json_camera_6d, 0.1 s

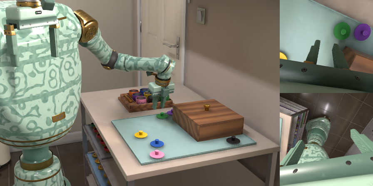R -252 -89 871, 0 95 32, -57 26 -78, 110. L 85 59 1640, -11 85 52, 88 -16 44, 30. Base. Camera 670, -1 -95 -32
{"right": {"position": [-0.252, -0.089, 0.871], "rotation": [0.819, 0.180, -0.544, -0.573, 0.264, -0.776], "gripper": 0.110}, "left": {"position": [0.085, 0.059, 1.640], "rotation": [-0.454, -0.503, 0.735, 0.885, -0.157, 0.439], "gripper": 0.030}, "base": [0.000, 0.000, 0.000]}

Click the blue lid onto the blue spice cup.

{"right": {"position": [-0.252, -0.089, 0.871], "rotation": [0.819, 0.180, -0.544, -0.573, 0.265, -0.775], "gripper": 0.110}, "left": {"position": [0.081, 0.079, 1.590], "rotation": [-0.476, -0.494, 0.727, 0.872, -0.159, 0.463], "gripper": 0.030}, "base": [0.000, 0.000, 0.000]}
